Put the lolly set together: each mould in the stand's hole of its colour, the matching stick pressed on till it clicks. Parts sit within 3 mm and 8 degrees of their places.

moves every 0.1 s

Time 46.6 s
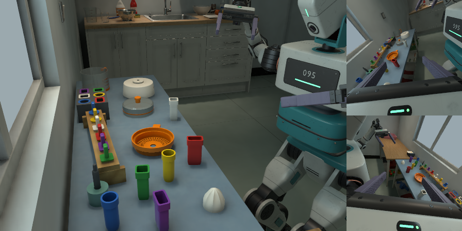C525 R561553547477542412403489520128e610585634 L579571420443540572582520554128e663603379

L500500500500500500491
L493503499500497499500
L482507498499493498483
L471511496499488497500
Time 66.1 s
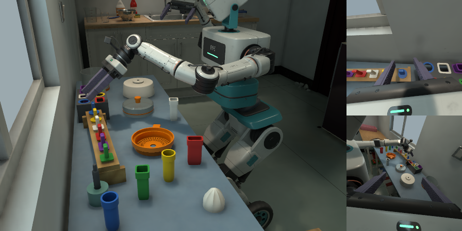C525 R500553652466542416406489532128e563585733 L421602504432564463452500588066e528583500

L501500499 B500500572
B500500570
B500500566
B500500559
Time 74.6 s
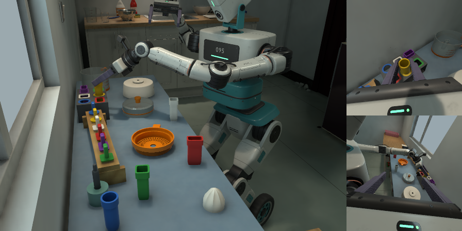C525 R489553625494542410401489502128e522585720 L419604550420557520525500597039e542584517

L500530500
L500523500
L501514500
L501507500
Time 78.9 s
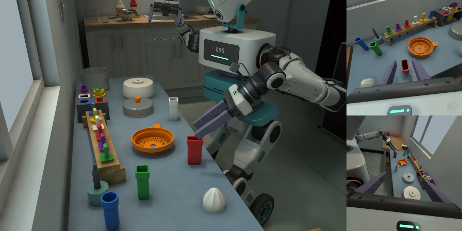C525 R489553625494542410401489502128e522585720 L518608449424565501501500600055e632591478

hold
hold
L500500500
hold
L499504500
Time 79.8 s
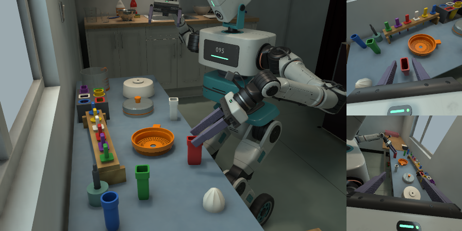C525 R489553625494542410401489502128e522585720 L515614449425566500500500600045e631592478

L498505500
L500501500500500500466
hold
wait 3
L500487500
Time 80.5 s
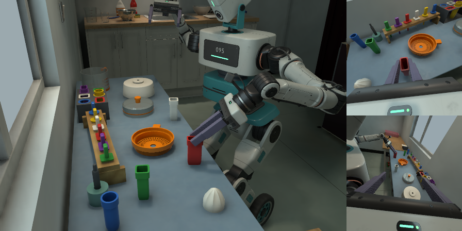C525 R489553625494542410401489502128e522585720 L515615449425566500500500600029e631593479

L500472500
L501458500
L503451499499501500500
L510449498500505500500
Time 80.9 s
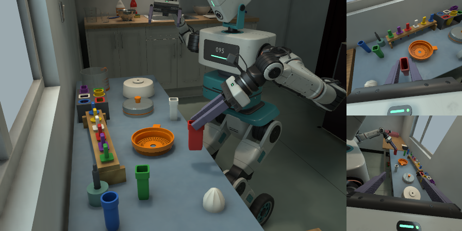C525 R489553625494542410401489502128e522585720 L516598448425566500500500600029e627588477

L519454498500509500500
L531467496500513500500
L539480495500516500500
L543490494500518500500
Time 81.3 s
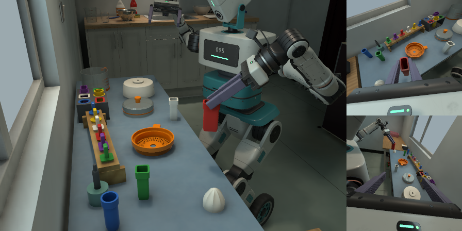C525 R489553625494542410401489502128e522585720 L528583447426566514519500598029e625582476

L542497494500517500500
L533500495500514500500
L523501497500510499500
L512501499500505499500
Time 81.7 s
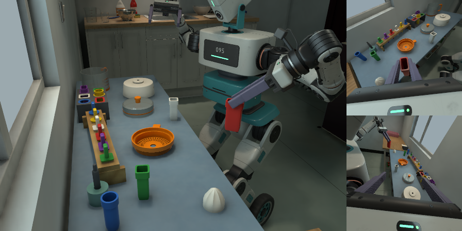C525 R489553625494542410401489502128e522585720 L543582445431565530540500592029e625580476

hold
hold
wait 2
B500500499
B500500494
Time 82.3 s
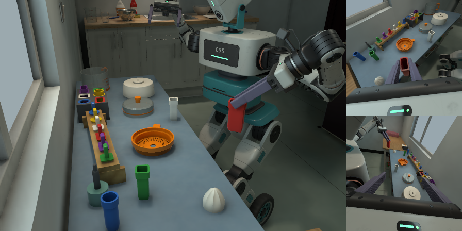C525 R489553625494542410401489502128e522585720 L544582445431566531541500591029e625580476

B500500486
B500500475
R500500501 L499500500 B500500465
B500500456
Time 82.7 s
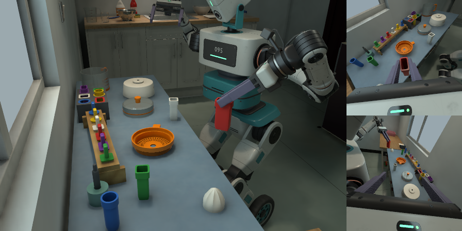C525 R491553632487542410401489509128e530585724 L532582448434566536547500588029e615580473

L499500500 B500500448
B500500440
L499500501 B500500434
B500500429
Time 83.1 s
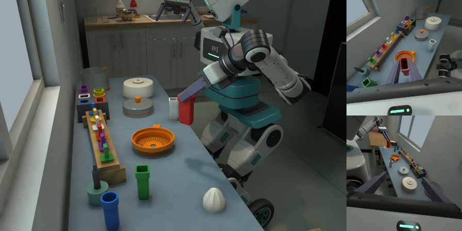C525 R497553648471542414404489527128e552585731 L504582459441566547562500578029e590580469

B500500425
B500500423
B500500422
B500500423
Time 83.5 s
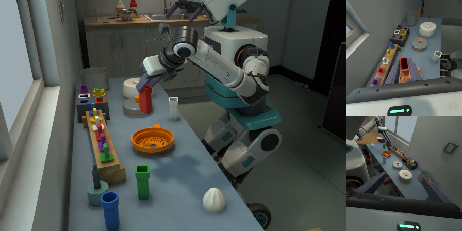C525 R509553666452542423413489549128e583585734 L472582482454566560579500561029e558580471

B500500425
B500500428
B500500432
B500500438
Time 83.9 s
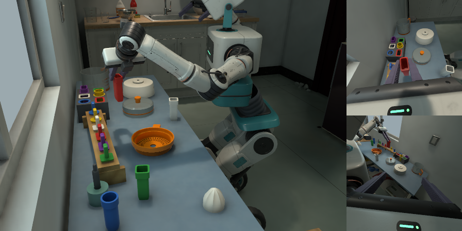C525 R525553681436542436426489567128e611585731 L447582509469566568591500542029e528580479

B500500445
B500500453
L500500499 B500500462
B500500472
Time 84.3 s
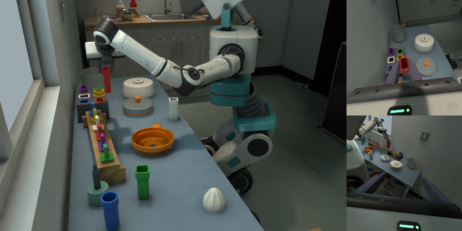C525 R537553688427542446437489577128e630585725 L434582530479566572596500528029e510580489

B500500482
L501500499 B500500491
R499500499 L501500498
hold
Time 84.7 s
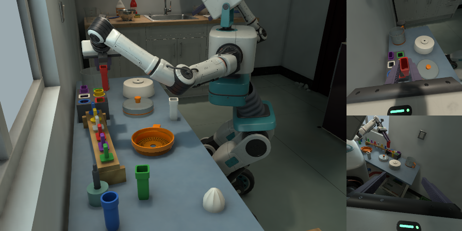C525 R539553690425542449440489579128e634585723 L432582535481566573597500525029e506580491

R500500500
hold
hold
hold
L492510502
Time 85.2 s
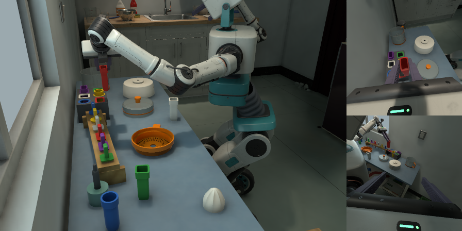C525 R539553690425542449440489579128e634585723 L431583535481566573597500525029e506580491

L484520504500499500500
L482525505
L485525504
L491522502
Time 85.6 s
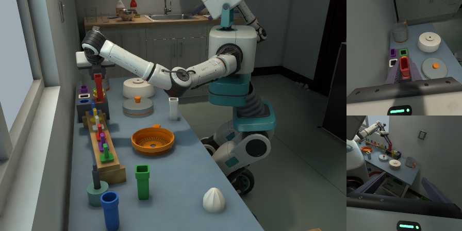C525 R539553690425542449440489579128e634585723 L424594537481566573597500525029e504583493

L497520500500499500500
L500521499
L500524500
L500529500
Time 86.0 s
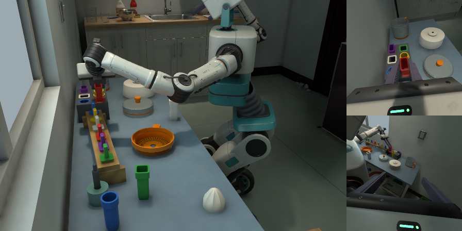C525 R539553690425542449440489579128e634585723 L424604537480565573596500526029e506587491

L500531500
L500525500
L501516500
L501507500
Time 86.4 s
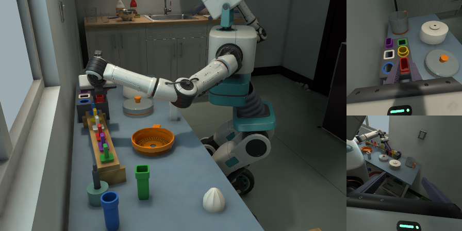C525 R539553690425542449440489579128e634585723 L424613537480565573596500526029e509592490

hold
hold
L500500499500500500510
L500500499500500500509
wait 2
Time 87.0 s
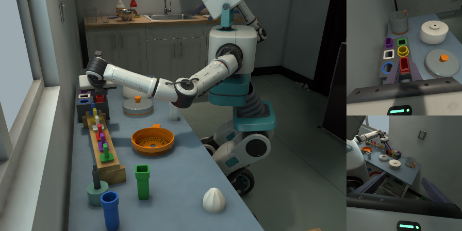C525 R539553690425542449440489579128e634585723 L424613537480566573596500526038e509592490

hold
hold
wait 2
L499489500
L499477499500498500513
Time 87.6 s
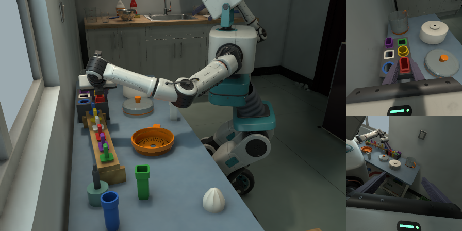C525 R539553690425542449440489579128e634585723 L424611536480566573596500526038e508591490

L498473495500493500500
L497476490501488500525
L496485487501485501500
L496496485501484501500
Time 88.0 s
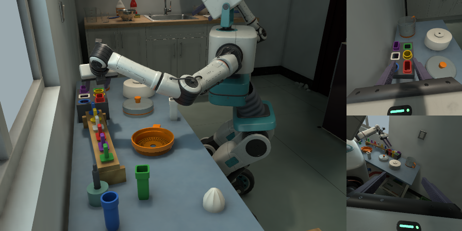C525 R539553690425542449440489579128e634585723 L423602533468565569591500542063e513588486

L496500485501484500500
L496499487501485500500
L497499490501489501500
L498500493501492501500
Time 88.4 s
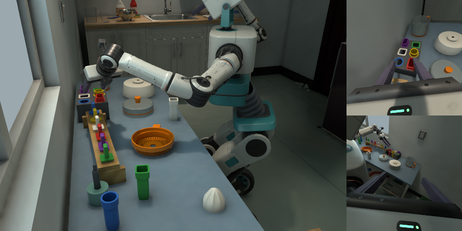C525 R539553690425542449440489579128e634585723 L421601527454564561580500560063e522587480

L499501496
hold
hold
hold
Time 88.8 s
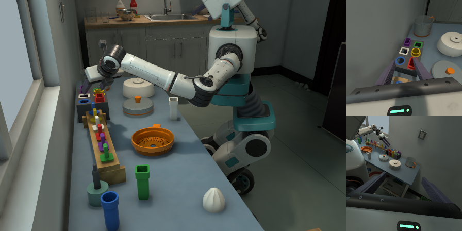C525 R539553690425542449440489579128e634585723 L421602526451563560578500563063e523586480

B500500503
B500500513
B500500527
L501500499 B500500541
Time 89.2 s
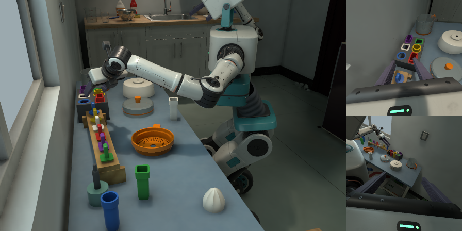C525 R535553687428542445435489575128e629585725 L426602517448563557574500567063e528586477

R499500499 B500500552
L501500499 B500500561
L500500499 B500500568
B500500572
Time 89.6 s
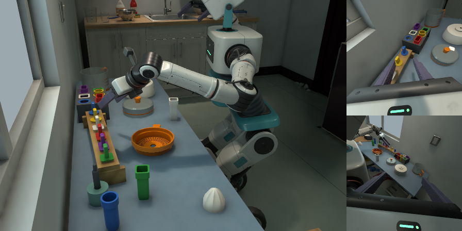C525 R519553677440542432422489561128e606585732 L446602488438563546559500580063e553586470

L500500500500499500500 B500500572
B500500570
B500500565
B500500557
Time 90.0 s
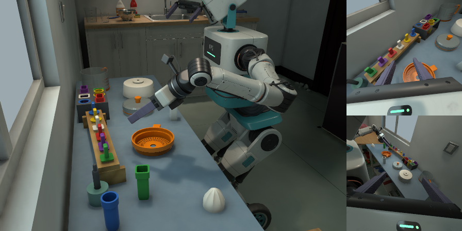C525 R506553662456542421411489544128e578585734 L474602463429563531540500591063e584586467

B500500547
B500500535
L499500501 B500500521
R500500501
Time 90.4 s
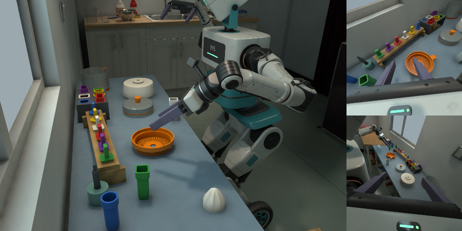C525 R501553655464542417407489535128e564585733 L488602453427563525532500595063e599586468

L498500501500501500500
hold
L500500500
hold
hold
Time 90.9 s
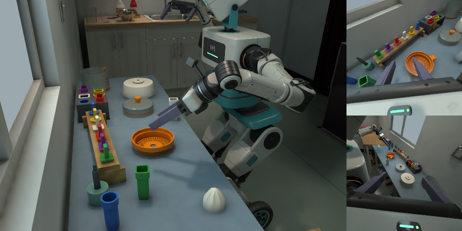C525 R501553655463542417407489536128e564585733 L487602454427563526533500594063e599586468

L500500498500499500500
L498500485500496500500
L495500470500492501500
L493500456500489501500
